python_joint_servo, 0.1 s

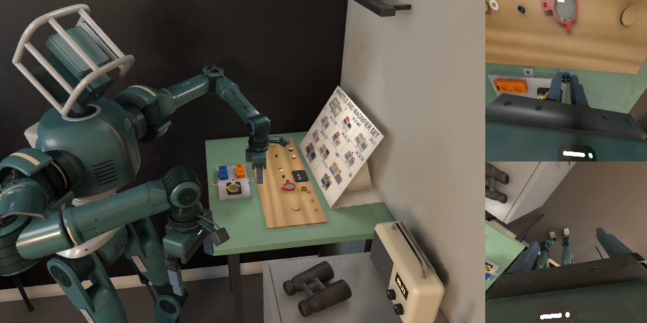R joints 111 43 -97 89 -75 98 -134, 495 -223 260, 0 0 -100, 0 -100 0, 110. L joints 102 78 -114 115 87 -77 59, 380 371 74, 1 -1 -100, 40 -92 1, 17. Torso joints 465. Base. Camera 871 -718 904, -38 75 -54, 90 43 -4
right.servo_j([1.930, 0.746, -1.685, 1.554, -1.308, 1.705, -2.330])
right.gripper.move(0.110)
left.servo_j([1.779, 1.367, -1.998, 2.001, 1.515, -1.340, 1.038])
left.gripper.move(0.017)
torso.move(0.465)
base.move(0.000, 0.000, 0.000)

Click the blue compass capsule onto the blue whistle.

right.servo_j([1.931, 0.746, -1.685, 1.556, -1.309, 1.705, -2.329])
left.servo_j([1.772, 1.588, -1.981, 2.190, 1.447, -1.399, 0.976])
left.gripper.move(0.000)
